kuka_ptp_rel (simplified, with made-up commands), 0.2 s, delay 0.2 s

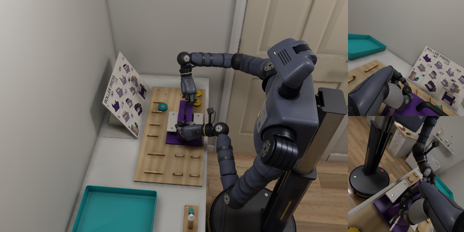R joints 44 50 -38 95 101 -100 -79, 453 -260 963, 0 0 -100, -43 90 0, 19, tips 15 29 125, 23 62 125, 7 63 125, -10 43 56, -22 42 51. L joints 17 7 -64 113 -41 -77 134, 480 -83 958, 63 -65 -42, -71 -70 0, 10, tips 15 -28 124, 15 -63 125, 6 -44 69, -9 -40 61, -21 -40 55. Torso joints 735. Base. Camera 293 947 2147, 14 -67 -73, -98 -20 0

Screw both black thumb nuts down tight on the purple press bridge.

R: PTP_REL {A1 -1.79, A2 1.51, A3 1.10, A4 2.16, A5 -0.82, A6 3.62, A7 5.14}
R: GRIP(3.7)
R: SET_thumb({thumb_x 1.2, thumb_y 0.2, thumb_z 0.5})
L: PTP_REL {A1 1.80, A2 4.20, A3 0.65, A4 1.46, A5 6.74, A6 6.07, A7 -2.30}
L: GRIP(0.0)
L: SET_ring({ring_x 0.1, ring_y 0.1, ring_z -1.4})
